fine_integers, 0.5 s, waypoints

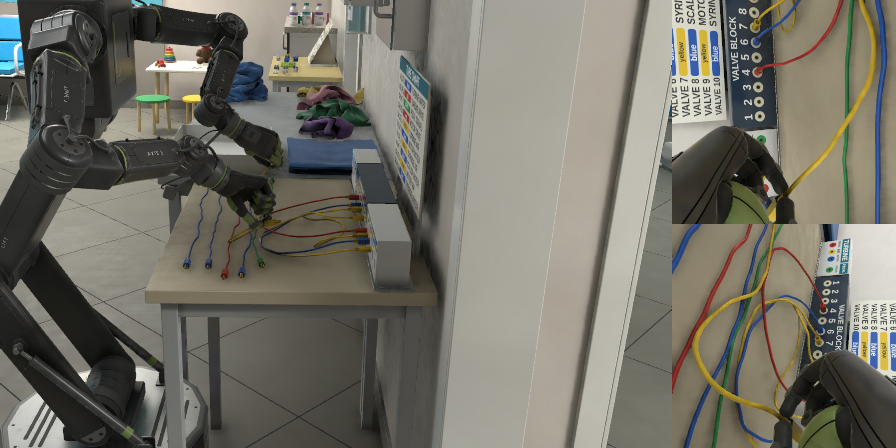R 420 -228 61, 59 -32 -74, 44 90 -3, 0, tips 18 37 106, 19 55 108, 7 44 65, -10 42 58, -22 41 53. L 424 202 69, 40 57 -72, -80 60 2, 0, tips 18 -36 106, 19 -55 108, 7 -43 67, -10 -42 60, -22 -41 54. Base. Camera 467 -1667 597, 6 94 -34, 100 -5 3
42028,-22794,6129,5364,23588,-2466,0,1770,3718,10605,1905,5543,10771,661,4427,6506,-991,4207,5832,-2153,4102,5289,42401,20233,6868,-10765,21724,4642,0,1758,-3624,10599,1871,-5503,10763,658,-4342,6715,-995,-4180,5978,-2184,-4079,5428,0,0,0

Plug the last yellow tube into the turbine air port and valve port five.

48414,-13132,7639,1463,24372,-784,0,1834,4086,10461,1918,5138,10554,661,4527,6306,-1071,4281,5729,-2153,4202,5089,48783,22602,8209,-6650,23332,2903,0,1864,-4129,10418,1994,-4991,10583,659,-4522,6407,-987,-4304,5626,-2148,-4207,5097,27,-14,4
